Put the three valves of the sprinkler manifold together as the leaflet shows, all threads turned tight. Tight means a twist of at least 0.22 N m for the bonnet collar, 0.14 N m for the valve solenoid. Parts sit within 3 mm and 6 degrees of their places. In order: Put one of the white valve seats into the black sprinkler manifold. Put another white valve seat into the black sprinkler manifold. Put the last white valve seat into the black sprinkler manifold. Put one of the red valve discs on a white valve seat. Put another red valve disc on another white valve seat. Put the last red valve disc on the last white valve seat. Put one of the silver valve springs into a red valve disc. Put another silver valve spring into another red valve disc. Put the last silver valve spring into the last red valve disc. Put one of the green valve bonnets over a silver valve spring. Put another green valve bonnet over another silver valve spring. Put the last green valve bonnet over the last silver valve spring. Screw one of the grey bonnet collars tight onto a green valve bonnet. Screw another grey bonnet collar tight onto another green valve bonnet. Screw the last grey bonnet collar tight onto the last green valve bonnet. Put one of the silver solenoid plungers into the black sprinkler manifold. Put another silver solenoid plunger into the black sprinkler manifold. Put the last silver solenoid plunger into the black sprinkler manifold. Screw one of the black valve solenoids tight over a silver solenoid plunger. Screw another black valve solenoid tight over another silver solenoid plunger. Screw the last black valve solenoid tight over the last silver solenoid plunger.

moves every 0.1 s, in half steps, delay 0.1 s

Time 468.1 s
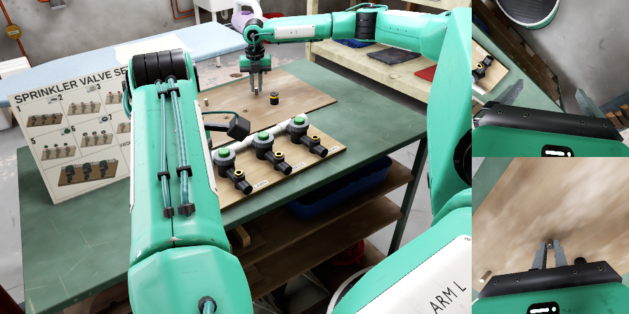C537 R510651548500600500600500494011e601591531 L475599352500600500462500408110e497562263

hold
hold
R500484500
R502468498
R505446492500498500500
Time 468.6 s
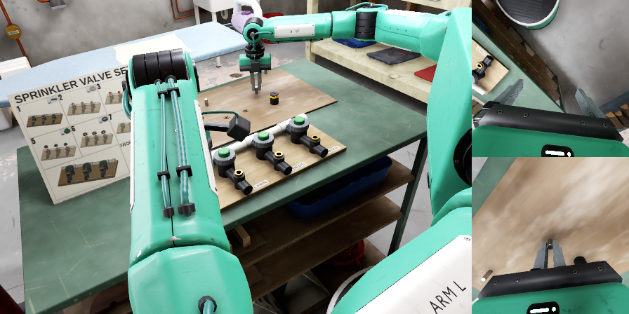C537 R510649549500600500600500494011e601591531 L475599352500600500462500408110e497562263

R508430483500496500500
R514426463500494500500e509468507
R524434442500494500500e519472508
R532450421500494500500e527488507
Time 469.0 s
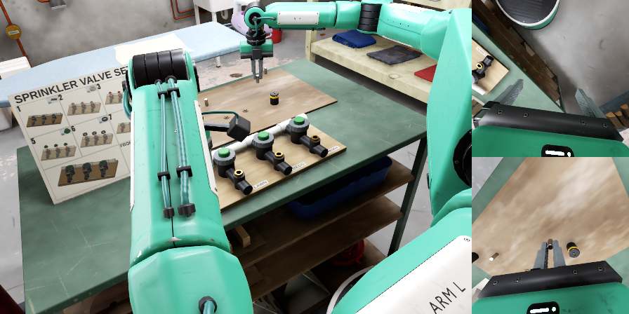C537 R512635543500600500600500498011e604586533 L475599352500600500462500408110e497562263

R537468403500494500500
R542482396498494498500
R542484392498494498500
R543486390498494500500
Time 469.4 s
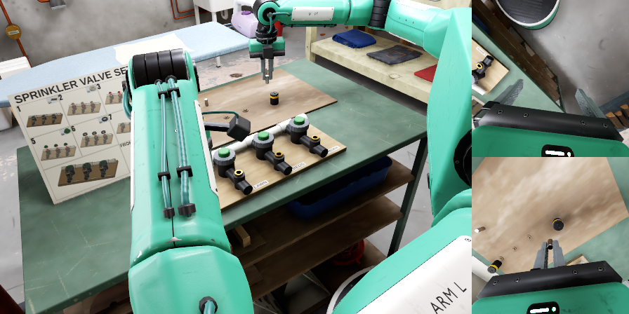C537 R520628522500600501600500502011e611584534 L475599352500600500462500408110e497562263

R541486389498494500500
R543486390498494498500
R543488390498494498500
R540490391498494500500
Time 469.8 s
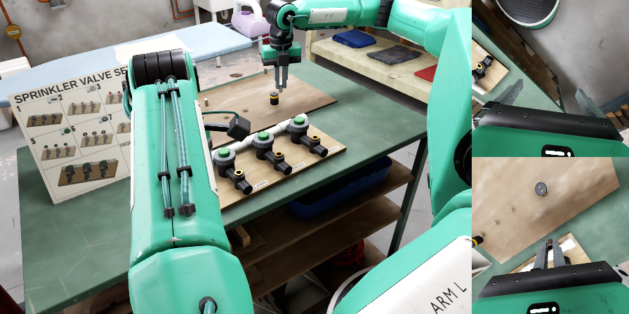C537 R528625498500600501600500507011e613584534 L475599352500600500462500408110e497562263

R543494390498494500500e474496496
R543496388498494500500
R543500390500494500500
R540506393498494498500
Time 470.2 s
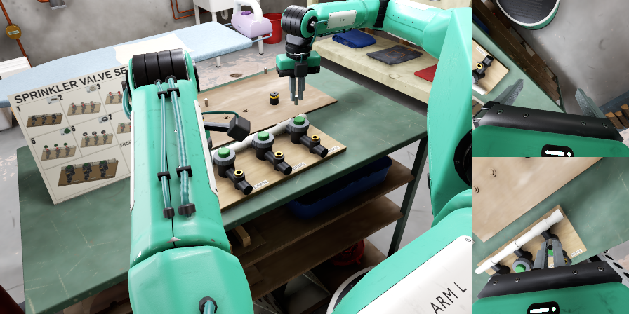C537 R537624475499600501599501511011e609583534 L475599352500600500462500408110e497562263

R538514399498494498500
R532526417498494500500
R526534438498494500500
R516532463
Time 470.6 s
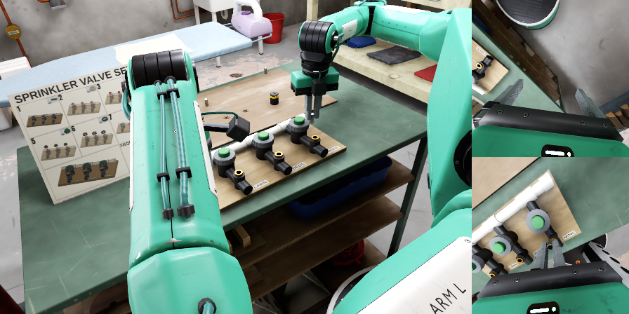C537 R544628455500600500599500515011e598586531 L475599352500600500462500408110e497562263

R508524483500498500500
R503512494
R502504498
hold
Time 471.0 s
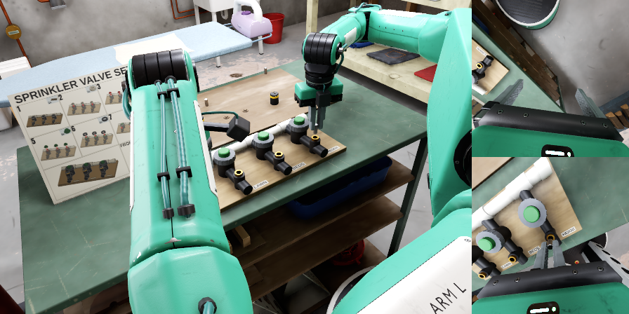C537 R546633452500600500599500517011e594590530 L475599352500600500462500408110e497562263

hold
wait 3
R502498502
hold
hold
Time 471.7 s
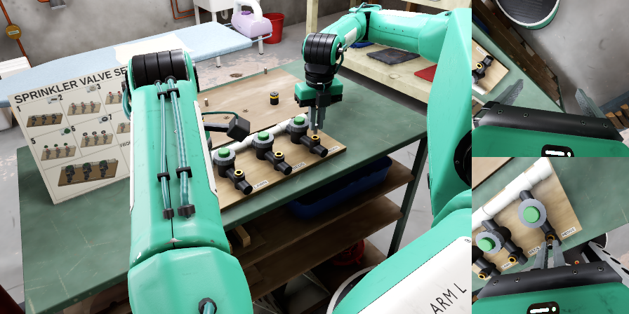C537 R546633452500600500599500517011e595590530 L475599352500600500462500408110e497562263

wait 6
R502502498
R502506498
R502508498
R502508498
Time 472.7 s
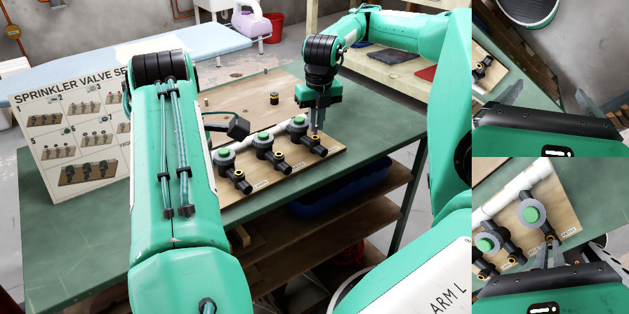C537 R546634452500600500599500517011e595590530 L475599352500600500462500408110e497562263

R502508498
R502508500
R502508500
R502510500
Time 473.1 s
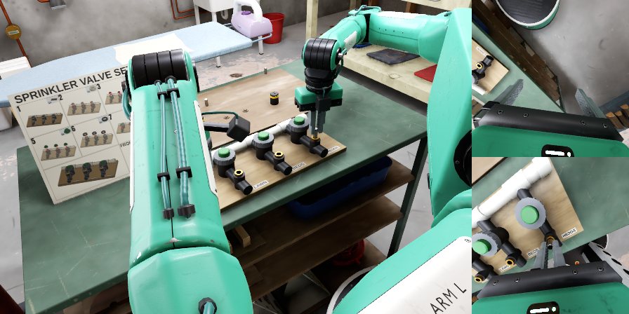C537 R546636452500600500599500517011e595592530 L475599352500600500462500408110e497562263

R500510500
R502508500
R502508500
R502510500
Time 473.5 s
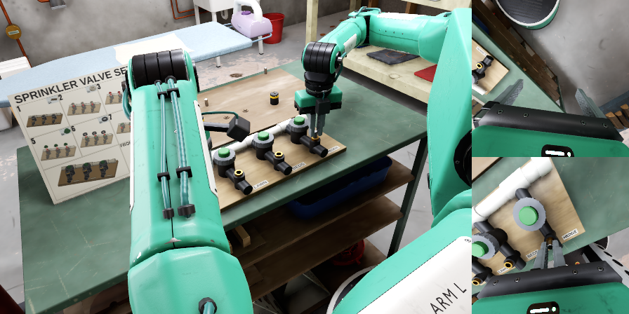C537 R546639452500600500599500517011e596593529 L475599352500600500462500408110e497562263

R502508500500500500510
hold
hold
hold
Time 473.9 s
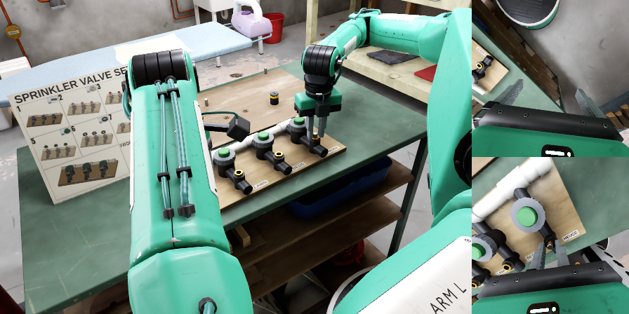C537 R546640452500600500599500517021e596594529 L475599352500600500462500408110e497562263

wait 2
R500486500
R500470504
R494456518
R489450535e517464510
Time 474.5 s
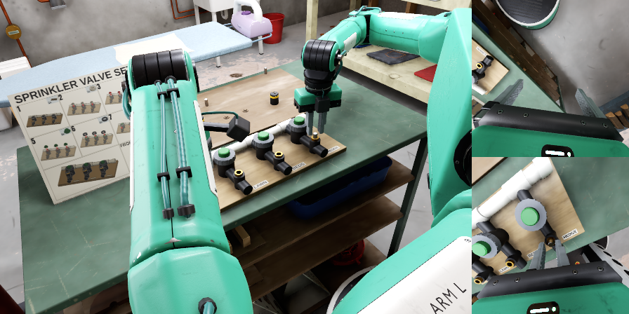C537 R545636453500600500599500517021e596592530 L475599352500600500462500408110e497562263

R478458562
R470470584500500500503
R464486601
R460498609
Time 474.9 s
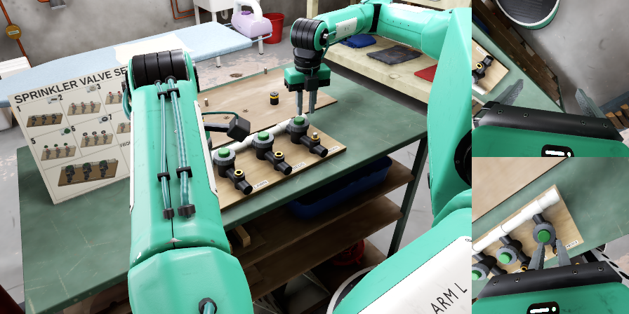C537 R540628468500600500599500517024e603586532 L475599352500600500462500408110e497562263

R459504611
R459506611
R459508611
R459510611502500502504
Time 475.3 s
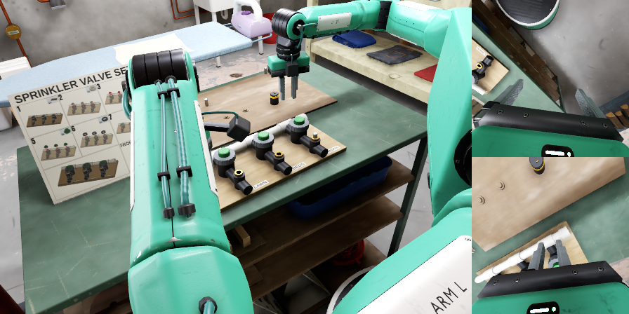C537 R530629492501600499599500517024e612585534 L475599352500600500462500408110e497562263

R457514610
R457516610
R457516610
R457514610e472500495
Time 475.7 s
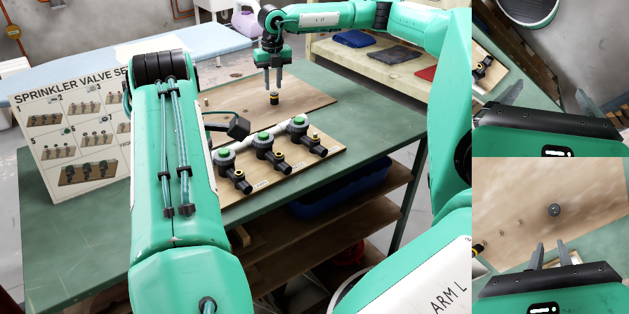C537 R520633520500600499599500517028e612586534 L475599352500600500462500408110e497562263

R458514608e462496494
R458516608502500500503
R458516608
R458514608
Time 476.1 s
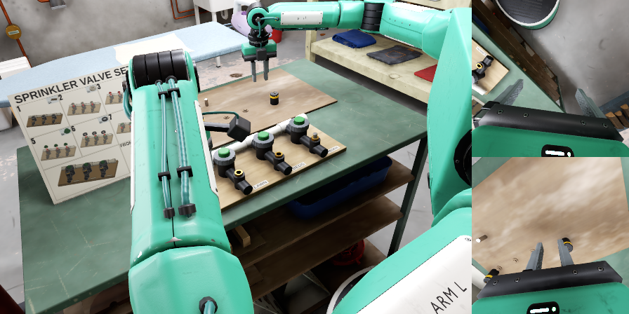C537 R512636541501600499599500517031e606585533 L475599352500600500462500408110e497562263

R463512597
R468510581
R476508558
R485504533
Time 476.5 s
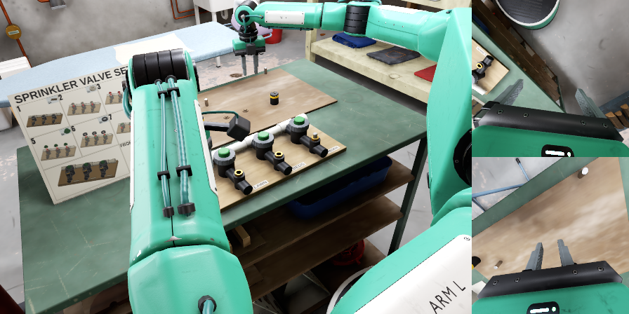C537 R505639562500600498599500517031e593586530 L475599352500600500462500408110e497562263

R493500513
hold
hold
hold
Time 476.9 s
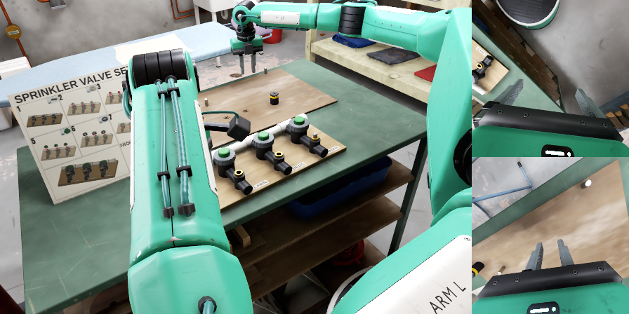C537 R503640565500600499599500517031e589585528 L475599352500600500462500408110e497562263

hold
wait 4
B500500505
B500500519
R500496496 B500500536
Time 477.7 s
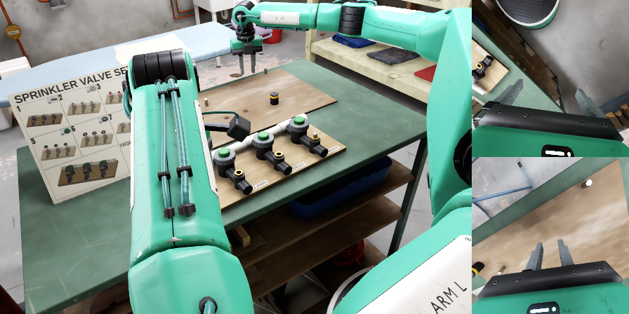C537 R502640564500600500598500517031e588585528 L475599351500600500462500407110e497562262

B500500550
B500500556
B500500552
B500500541
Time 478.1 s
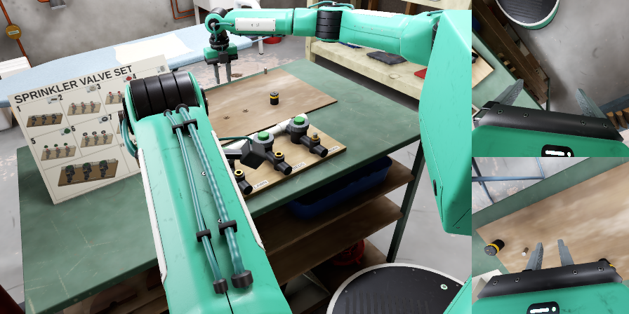C537 R476640546500600500595500531031e566585522 L479599331500600500476500403110e514562246

B500500524
hold
hold
hold
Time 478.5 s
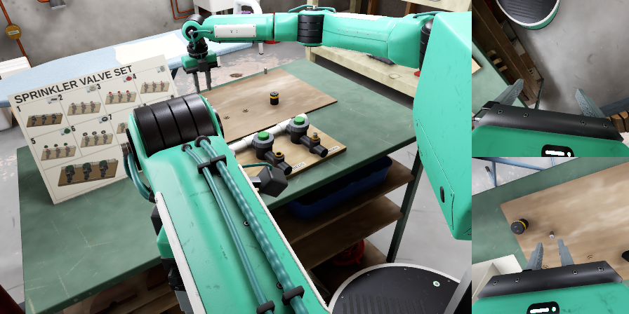C537 R463640534500600500592500538031e554585518 L483599320500600500483500401110e524562238

hold
hold
hold
hold
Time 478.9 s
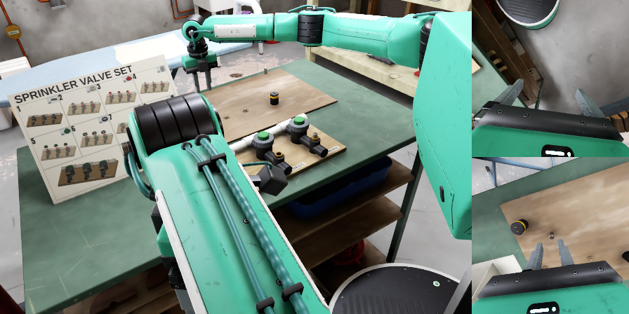C537 R463640534500600500592500538031e554585518 L483599321500600500483500401110e524562238

R502504500
R504510500
R504520500
R504530500
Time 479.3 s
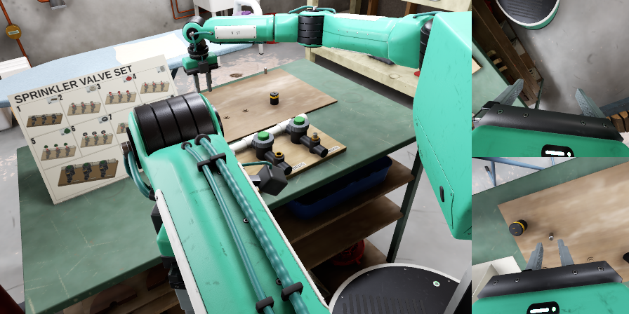C537 R463642535500600500592500538031e555586518 L483599321500600500483500401110e524562238

R504536500
R504534500
R504524500
R502514498
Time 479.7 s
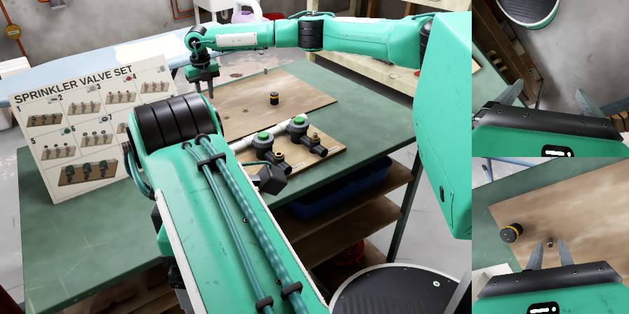C537 R463649535500600500592500538031e555589517 L483599321500600500483500401110e524562238

R502504498
hold
R502498498500500502476
hold
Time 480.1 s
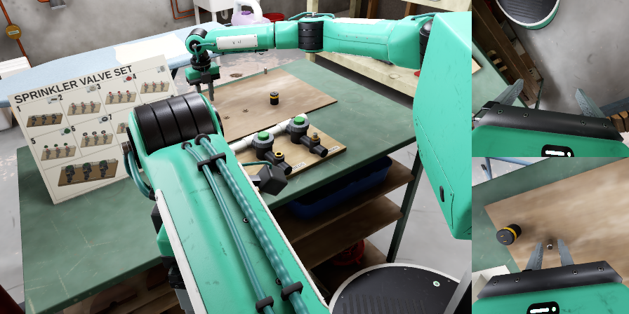C537 R463651535500600500592500538028e555590517 L483599321500600500483500401110e524562238

hold
hold
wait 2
R502484500
R502466498
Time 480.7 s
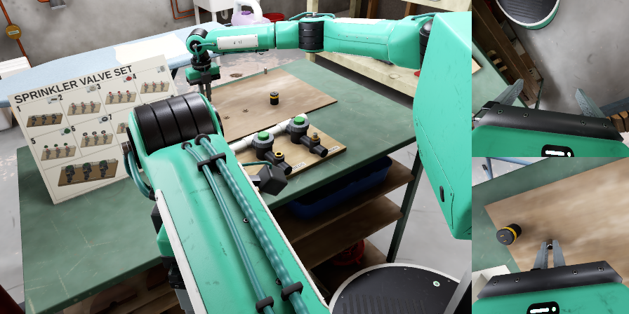C537 R463650535500600499592501538011e555590518 L483599321500600500483500401110e524562238

R505444492
R510428481
R516424459
R524434434
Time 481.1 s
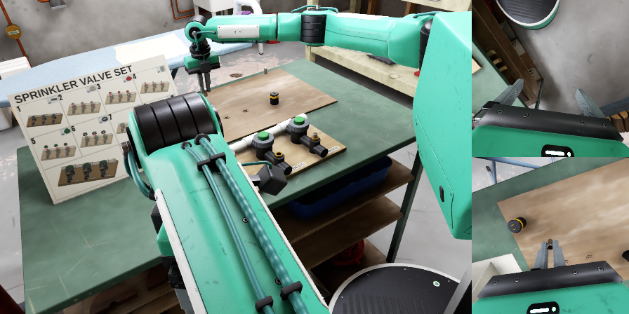C537 R465636530499600500592501538011e558585520 L483599321500600500483500401110e524562238

R532454413500498498500
R540474395
R543484388
R543488386
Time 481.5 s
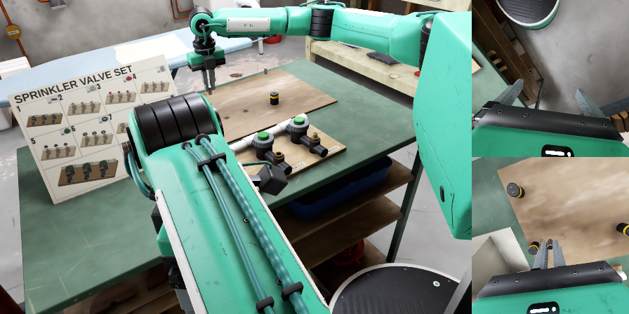C537 R472629512500600501592500539011e563584523 L483599321500600500483500401110e524562238

R543488384
R543488384
R543488384
R543490384e481498490
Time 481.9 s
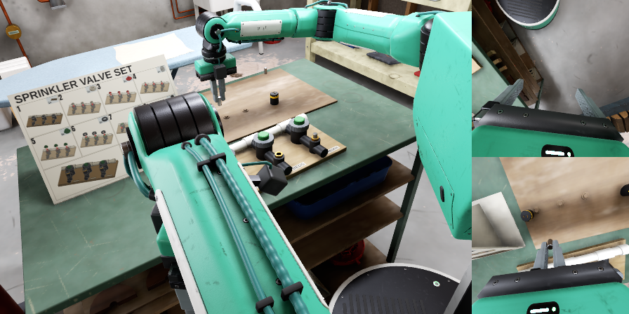C537 R480627487499600501592500539011e565584524 L483599321500600500483500401110e524562239

R543490384
R543490384498498500500
R543494384
R543496384
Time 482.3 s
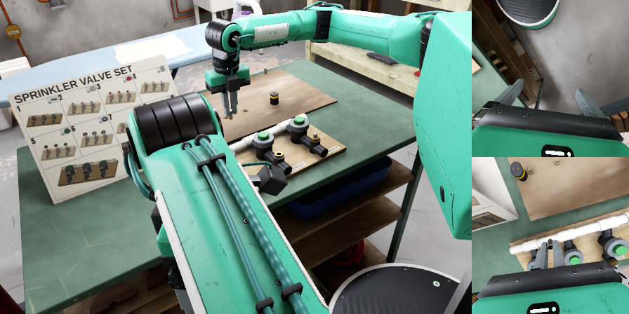C537 R491625459499600501592501540011e559585521 L483599321500600500483500401110e524562239

R543498384
R543498384
R543498384500498498500
R543498388e435502444
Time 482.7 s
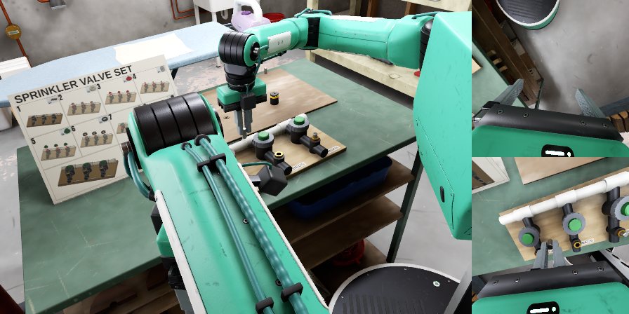C537 R498624437499600501592500540011e550586515 L483599321500600500483500401110e524562239

R540500397e443498448
R534500413e449488449
R524500440e465474467
R515498465
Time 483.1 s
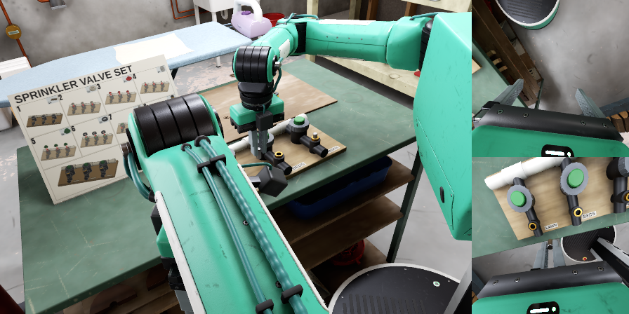C537 R506625416500600501591500541011e537585503 L483599320500600500483500401110e524562239

R509498485
R504498496
hold
hold
hold
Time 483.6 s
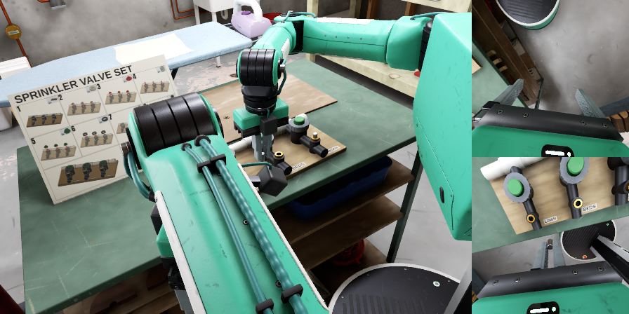C537 R507624413500600501591500540011e534583500 L483599320500600500483500401110e524562239

hold
R502500502
hold
hold
R502498502
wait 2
B500500496
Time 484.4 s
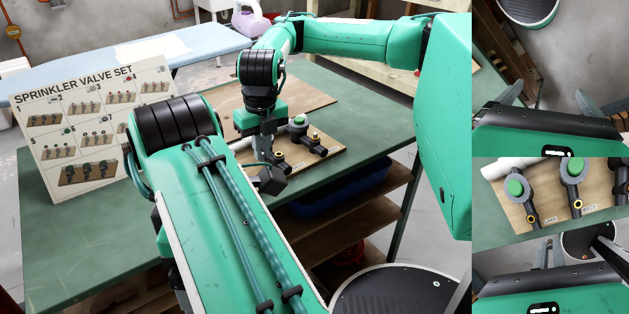C537 R507625413500600501591500540011e535583500 L483599320500600500483500401110e524562239

B500500482
B500500463
R502500504498500500500 B500500450
B500500444
